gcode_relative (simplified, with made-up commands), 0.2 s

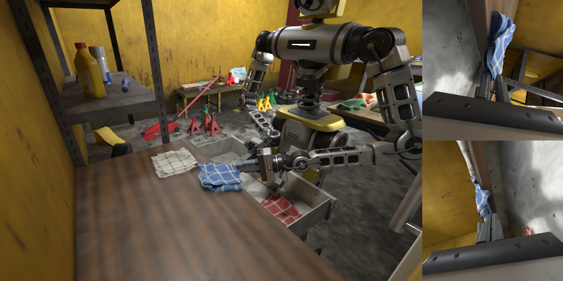R 386 20 823, 96 12 -24, -24 -3 -97, 1. L 413 50 841, 70 -67 -25, 18 -17 97, 12. Base. Camera 809 517 1269, -45 -76 -46, -85 52 -2

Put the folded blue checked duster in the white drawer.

T1 G91 G1 X-0.3 Y-0.4 Z0.4 A0.0 B0.0 C0.0 S0.0
T2 G91 G1 X-7.8 Y8.9 Z-0.2 A0.0 B-0.5 C0.0 S16.2
